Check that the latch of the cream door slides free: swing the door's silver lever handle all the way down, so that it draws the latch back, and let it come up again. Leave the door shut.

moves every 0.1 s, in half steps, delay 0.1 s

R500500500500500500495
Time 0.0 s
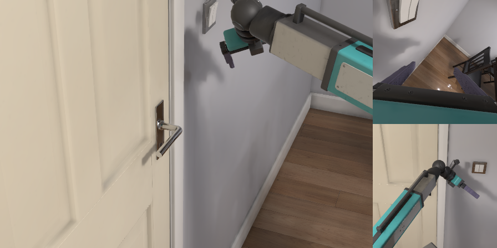C530 R545671627519568571595469504128e549627559

R497500491497500503500
R490500476496502507486
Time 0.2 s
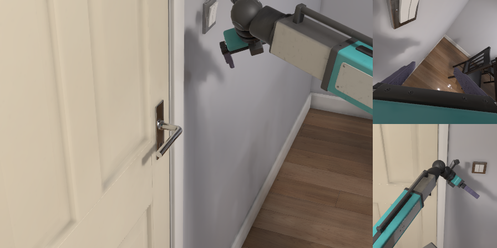C530 R545671626519568571595469504128e549627559

R481500459492504512500
R472502441487506515475
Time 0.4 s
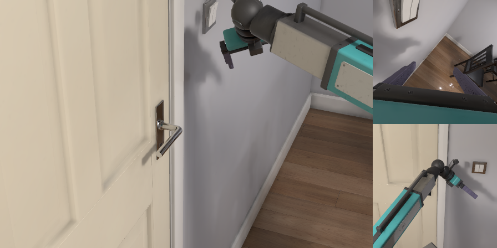C530 R544671623518570569596473503115e549626558

R465502423483508522500
R457502406481510528485
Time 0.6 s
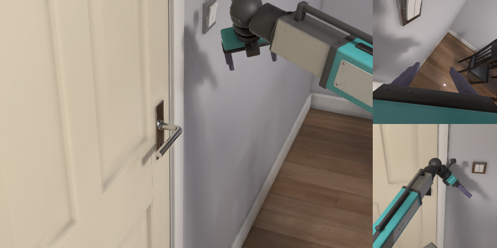C530 R540672616515575565598479502100e548624555

R453502398479510529500
R450504395477510529486
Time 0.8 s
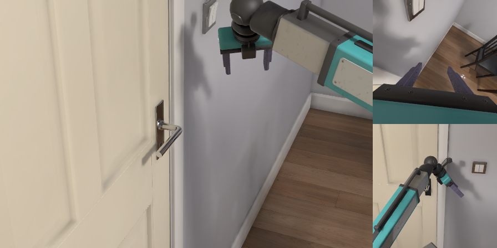C530 R536672606508580559600490500085e548621550

R449504397476510530500
R450504395476510530486
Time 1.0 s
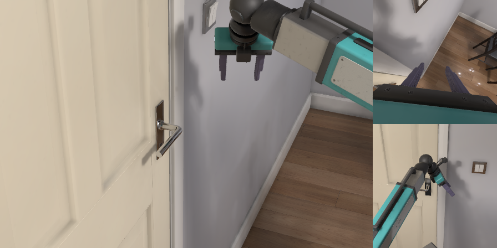C530 R530672594501585552600501496071e548619544

R447504397478510531500
R447504397478510531486
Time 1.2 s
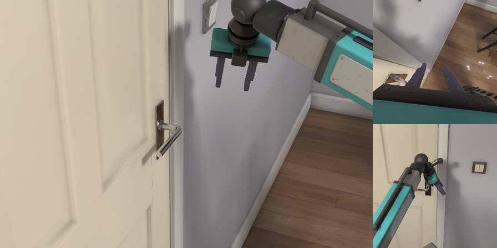C530 R525672583493589545599512492057e549617538

R447506397476510530500
R445506398476510530497
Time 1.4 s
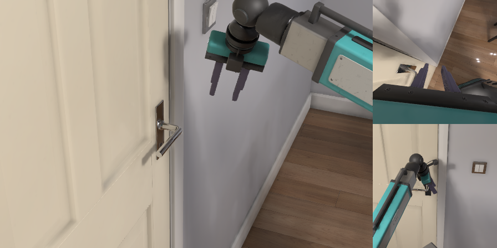C530 R519673572484591539597522487043e549616532

R442506399476510530500
R442508401476510530500
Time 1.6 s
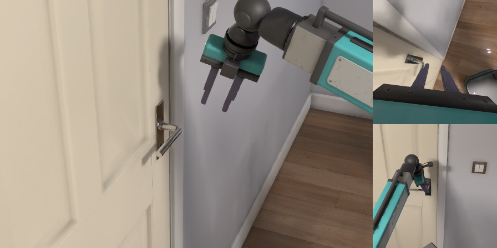C530 R513674561475592532593532481040e550616527

R447510411479508527500
R453510426482506524500
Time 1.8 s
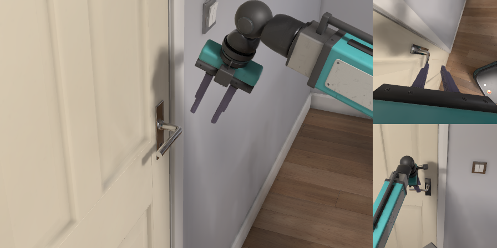C530 R507675551466591525588540474040e551617522

R461510442486506519500
R470512460490504514500
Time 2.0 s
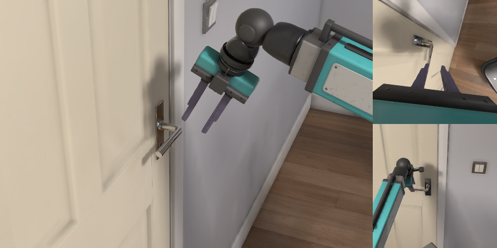C530 R502676543460589521584545470040e551619517

R482508476493502508500
R492502491
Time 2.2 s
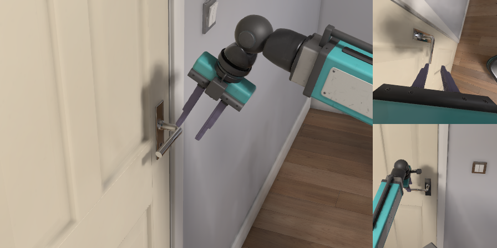C530 R499677540456588519581548467040e551621515

hold
hold
R499502502
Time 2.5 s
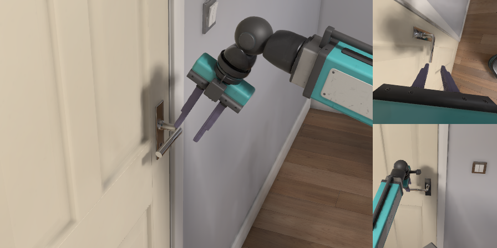C530 R499677539455588519581548467040e551622514

R489512507
R476524516500500500497
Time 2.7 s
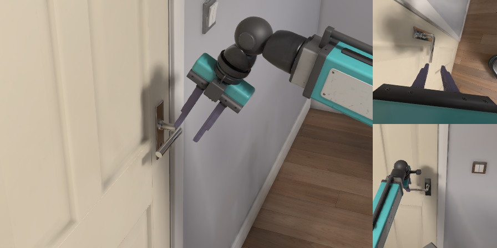C530 R498678539455588518581548467040e551622515

R462540524
R454552528
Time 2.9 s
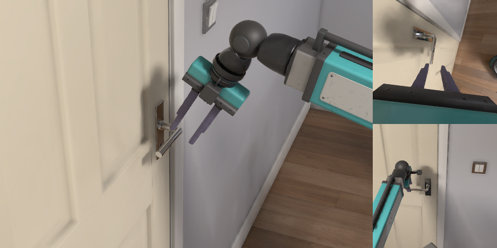C530 R495681541455588518581548467040e549624516

R453560526
R458562523
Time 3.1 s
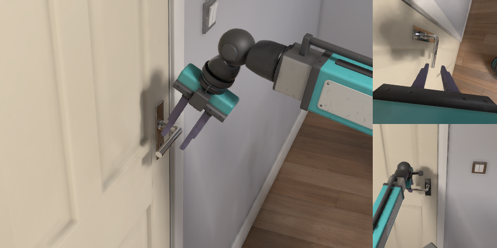C530 R490687545456588518581548466037e544628519

R466552517
R478538510
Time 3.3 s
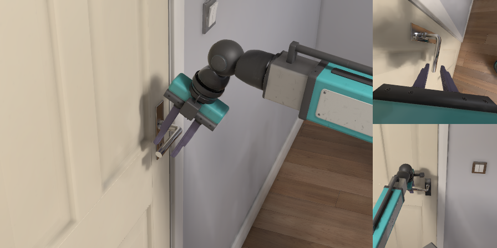C530 R486694547456588518581548467037e539633522

R489520503
R498506501
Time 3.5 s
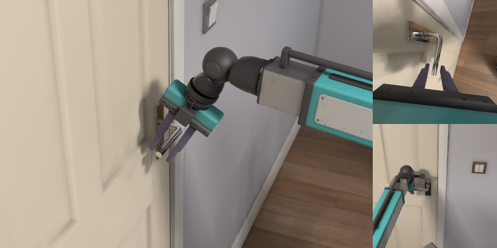C530 R484697548456588518581548467037e537637523

R500500500
R500500500500500500463
hold
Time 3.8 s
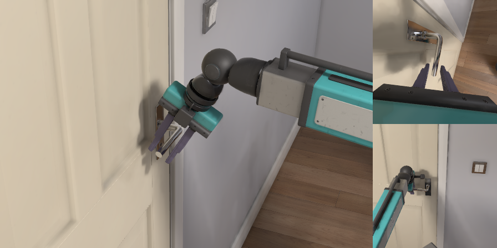C530 R484697548455588518581548467037e537638523

hold
hold
hold
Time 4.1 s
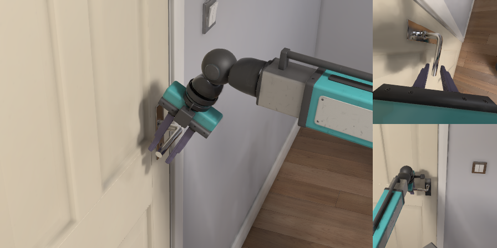C530 R483697548455588518581548467029e536638523

hold
hold
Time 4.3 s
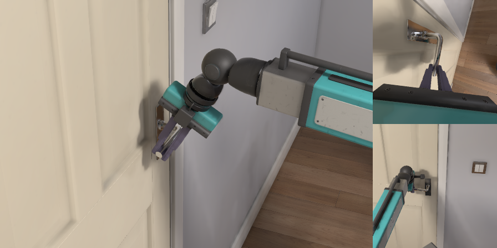C530 R483697548455588518581548466016e536638523

hold
R499508502509498497500
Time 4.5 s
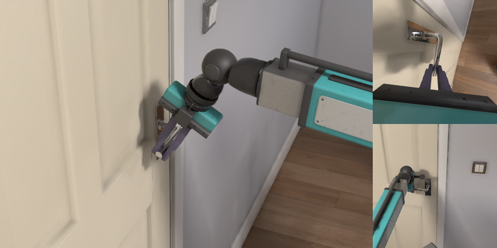C530 R483697548455587518580548466016e537638523

R499516504517498493500
R500528506527498487500
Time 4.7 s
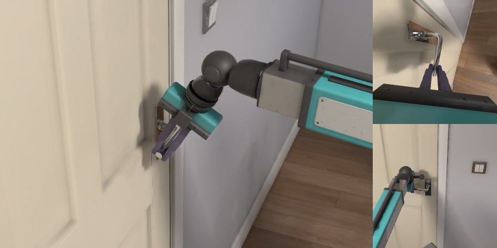C530 R483698548456587522581549467016e536638522

R501536511532496484500
R500538513534496485500
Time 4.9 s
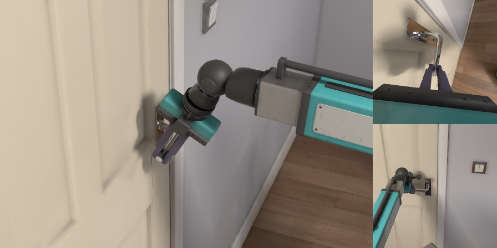C530 R484701549460586531583549472016e535641518

R502538515534496483500
R503540520534496483500
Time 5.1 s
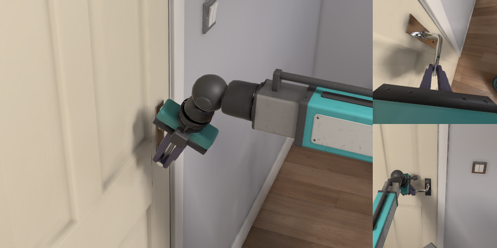C530 R484704550464583542585548478016e532645512

R504540522534496483500
R503540524532498484500
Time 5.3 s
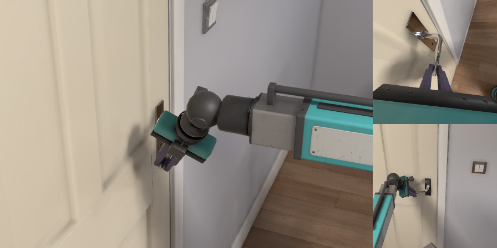C530 R485707551469579553588545485016e530650507

R505536525527498485500
R503532524523498486500
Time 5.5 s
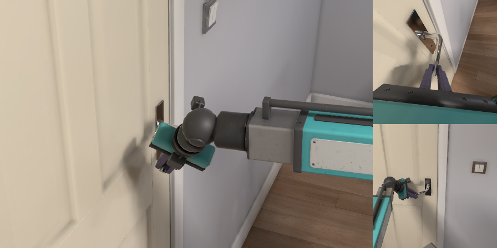C530 R486710553473573563590542490016e528656503

R504528522520498489500
R503524520513498491500
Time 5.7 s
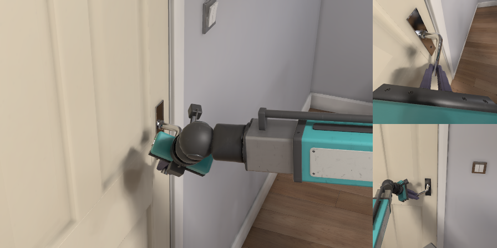C530 R486712555476568569592539494016e527660500

R501522517509498492500
hold
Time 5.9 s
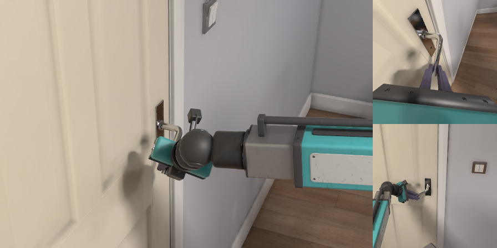C530 R486712556475565572592539496016e527663499

hold
hold
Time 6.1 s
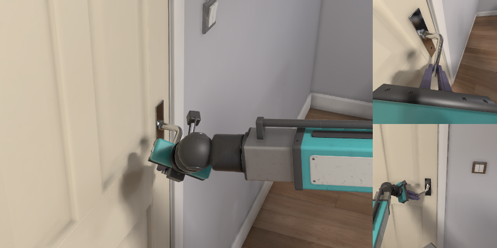C530 R486712556476564573592538497016e527664498

R498514508492500498500
R491508502483500501500
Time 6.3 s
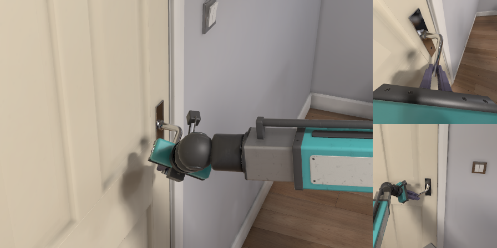C530 R486712556476564573592539497016e527664498

R488496492474500505500
R484486485466498511500
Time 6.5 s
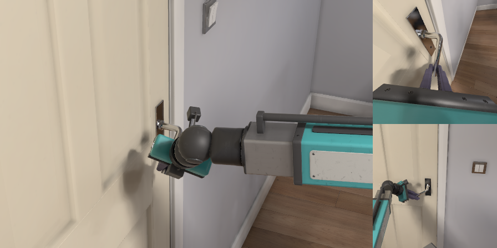C530 R486712555475569568592539493016e526662500

R484480485465498513500
R484476485467498513500
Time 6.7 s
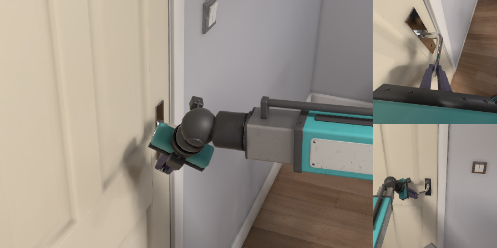C530 R485710553472577557589543487016e528656504

R485474487467498513500
R486472490469498514500
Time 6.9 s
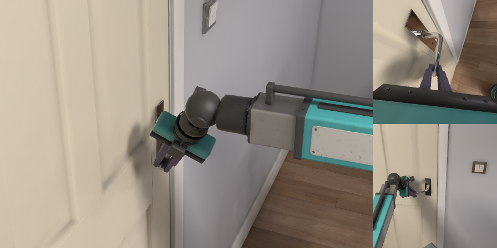C530 R484706551467582546587546481016e530650508

R488474492474498511500
R489476497479498508500
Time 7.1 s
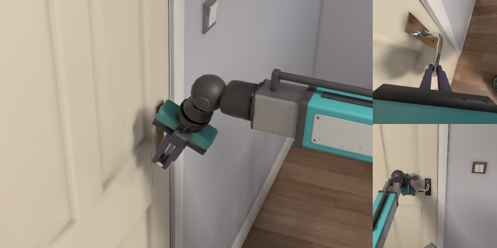C530 R483703549462585536584548475016e532645513

R490480499481498507500
R492484500486498506500
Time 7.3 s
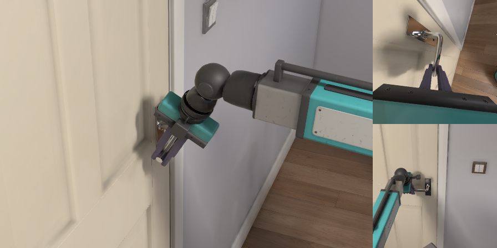C530 R483701548459587528583548471016e533642517

R493486502491498503500
R493488502493496502500
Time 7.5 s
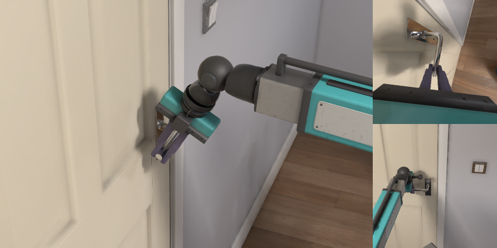C530 R483699548457587523581549468016e535640520

R493492502495496503500
R493494504498496501520
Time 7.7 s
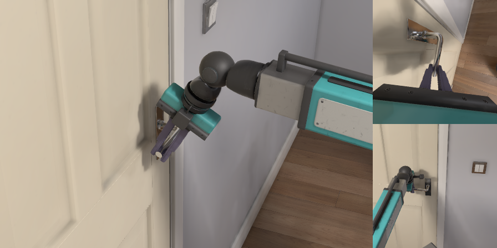C530 R483698548456588520581548466016e535639522

hold
R493494504499496502500
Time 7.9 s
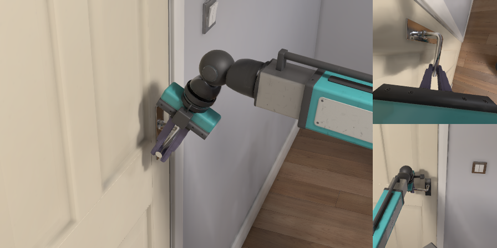C530 R483698548456588519581547465016e535638523

R494494505
hold
